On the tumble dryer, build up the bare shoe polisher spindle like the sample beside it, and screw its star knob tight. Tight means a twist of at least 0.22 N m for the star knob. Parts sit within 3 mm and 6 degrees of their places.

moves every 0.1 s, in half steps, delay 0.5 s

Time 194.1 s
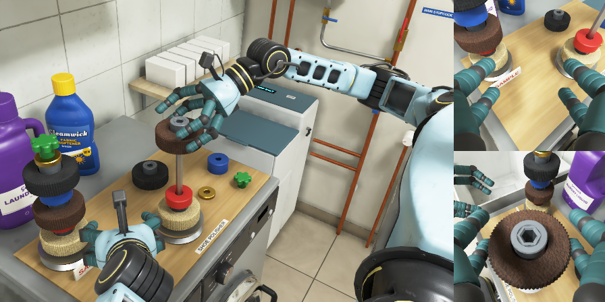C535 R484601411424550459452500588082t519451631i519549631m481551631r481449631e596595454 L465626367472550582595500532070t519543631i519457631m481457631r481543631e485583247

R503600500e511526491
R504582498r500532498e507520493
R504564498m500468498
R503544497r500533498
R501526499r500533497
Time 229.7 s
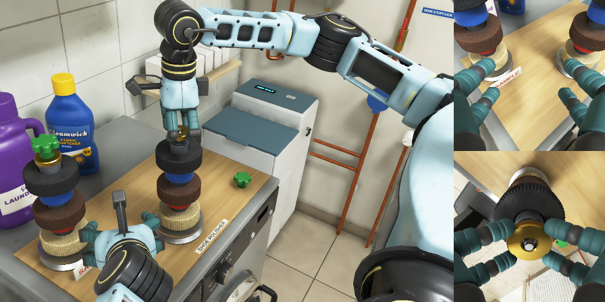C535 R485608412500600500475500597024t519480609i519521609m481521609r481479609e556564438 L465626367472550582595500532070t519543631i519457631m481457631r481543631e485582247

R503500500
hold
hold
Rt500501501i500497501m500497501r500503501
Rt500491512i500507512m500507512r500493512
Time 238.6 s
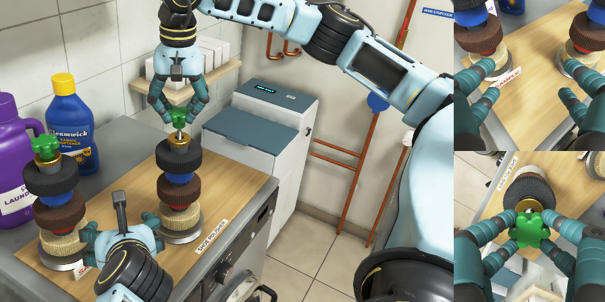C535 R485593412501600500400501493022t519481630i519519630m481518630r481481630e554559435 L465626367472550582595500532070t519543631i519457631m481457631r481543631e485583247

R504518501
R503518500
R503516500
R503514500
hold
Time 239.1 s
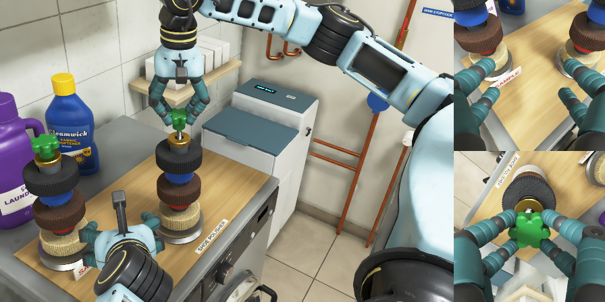C535 R485594412500600500402500482022t519481630i519519630m481518630r481481630e555560435 L465626367472550582595500532070t519543631i519457631m481457631r481543631e485583247

hold
hold
R501504501500542500500
R501504501500586500500
R501504501500618500500e501492499
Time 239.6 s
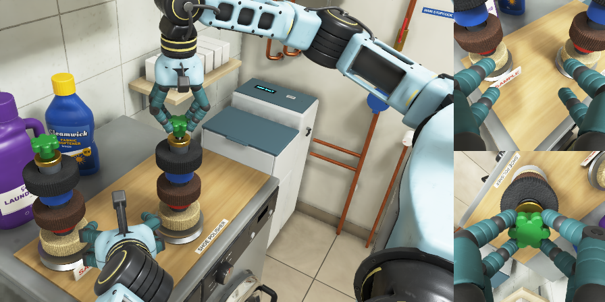C535 R485598412500600500402501480022t519481630i519519630m481518630r481481630e555562436 L465626367472550582595500532070t519543631i519457631m481457631r481543631e485583247

R501504501500630500500
R501504501500632500500
R501504501500632500500
R501504501499632501500
R501504501499634501500
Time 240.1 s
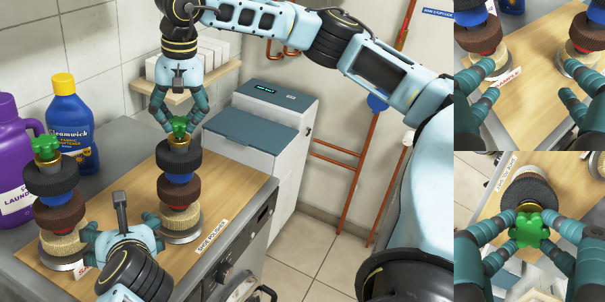C535 R485598412500600500400500500022t519481630i519519630m481518630r481481630e555562436 L465626367472550582595500532070t519543631i519457631m481457631r481543631e485583247

R501504501500634500500
R501504501500634500500
R501504501500632500500t499513496i501477490m501479491r501522491e504488498
R501504501500632500500
R500504503500632500500
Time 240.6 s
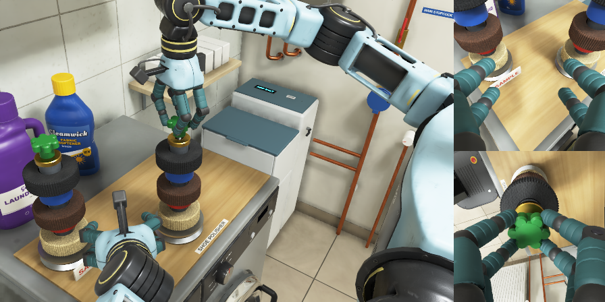C535 R485598412501600500442500582022t519481630i519519630m481518630r481481630e555560436 L465626367472550582595500532070t519543631i519457631m481457631r481543631e485583247

R500504503500634500500i501478491m501479491r501522491
R500504503500634500500
R500504503500634500500
R500504503500632500500
R501504501500632500500
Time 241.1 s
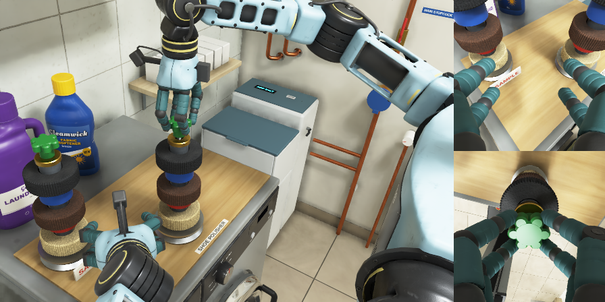C535 R485598412500600499535500594022t519481630i519519630m481518630r481481630e556558436 L465626367472550582595500532070t519543631i519457631m481457631r481543631e485583247

R500504503500632500500
R500504503500634500500e503484494
R500504503500634500500
R503504503500634500500
R503504503500634500500
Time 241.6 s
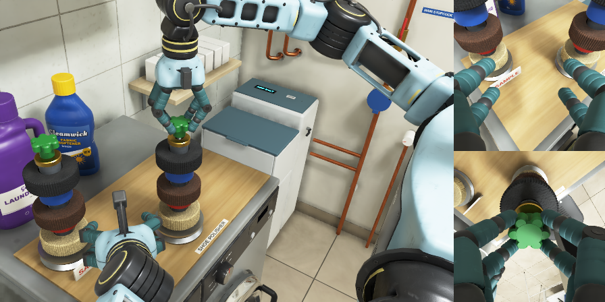C535 R485598412500600499597500524022t518481630i519519630m481519630r481481630e557556436 L465626366472550582595500532070t519543631i519457631m481457631r481543631e485583247

R502504504500634500500
R503504503500632500500
R503504503500632500500
R503504503500632500500
R503504503500634500500
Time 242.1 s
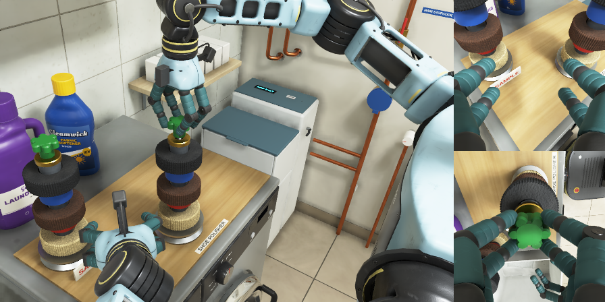C535 R485598412499600500574500433022t518481630i519519630m481519630r481481630e558553435 L465626366472550582595500532070t519543631i519457631m481457631r481543631e485583247

R503504503500634500500
R503504503500626500500e501482490
R503504503500590500500
hold
hold
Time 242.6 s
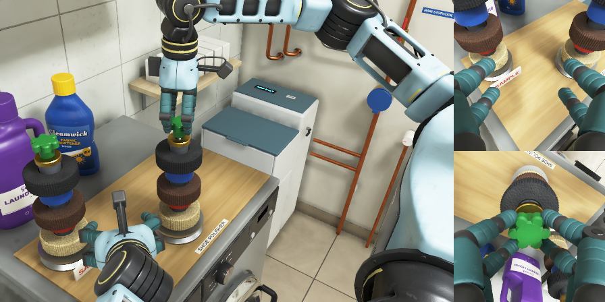C535 R485598412500600501487500401022t518481630i519519630m481519630r481481630e558550434 L465626366472550582595500532070t519543631i519457631m481457631r481543631e485583247

hold
hold
Rt500510497i501483494m501483494r501517494
Rt500503499i500494498m500494498r500506498
Rt500499500i500501500m500501500r500499500
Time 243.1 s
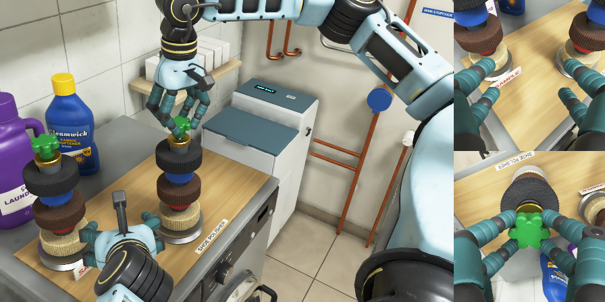C535 R485598412500600501421501438022t518481630i519519630m481519630r481481630e558547432 L465626366472550582595500532070t519543631i519457631m481457631r481543631e485583247

Rt500497500i500503500m500503500r500497500
Rt500495500i500505500m500505500r500495500
Rt500491500i500509500m500509500r500491500
hold
Rt500496501
Rt500499501i500502501r500498501
R504496498
R503494500500494500500
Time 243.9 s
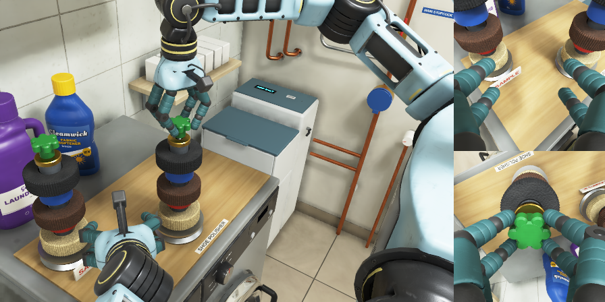C535 R485599412500600501420501439029t518478630i519522630m481522631r481478630e559547432 L465626367472550582595500532070t519543631i519457631m481457631r481543631e485583247

R503494500500456500500
R503496500500410500500
R504498498500378500500
R504498501500366500500
R504500501500362500500
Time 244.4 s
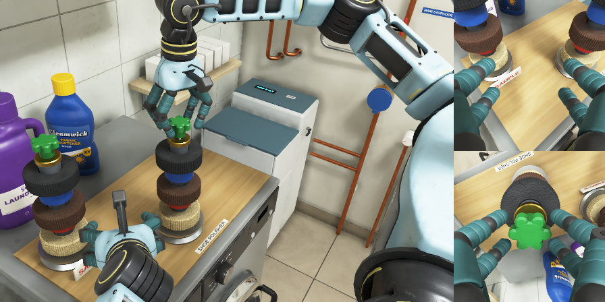C535 R485599412500600501420501439043t518471631i519530631m481529631r481470631e559547432 L465626367472550582595500532070t519543631i519457631m481457631r481543631e485583247

R503500500500360500500
R504500498500360500500
R503498500500362500500
R503498500500362500500
R503500500500360500500
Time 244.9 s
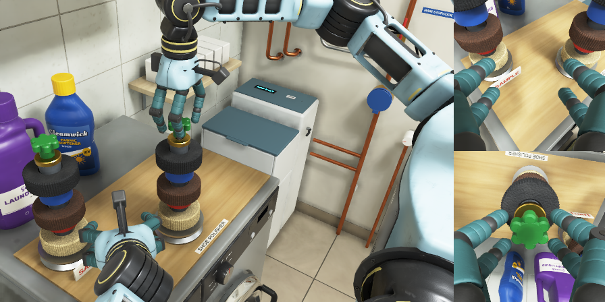C535 R485598412500600501470501405043t518471631i519530631m481530631r481471631e558549434 L465626367472550582595500532070t519543631i519457631m481457631r481543631e485583247

R503500500500360500500
R504500501500360500500e494508500
R504498501500362500500
R504500501500362500500
R503500500500362500500
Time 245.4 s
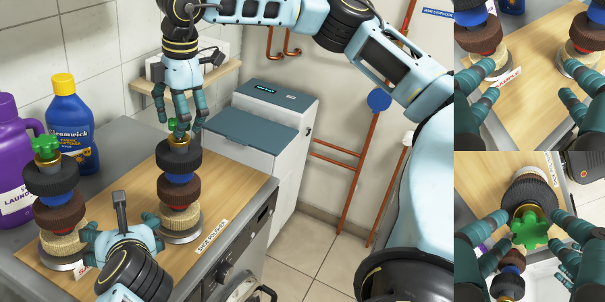C535 R485598412500600500566500425043t518471631i519530631m481530631r481471631e558553435 L465626367472550582595500532070t519543631i519457631m481457631r481543631e485583247

R503500500500360500500
R503498500500360500500
R503498500500360500500
R503498500499360501500
R503500500499362501500
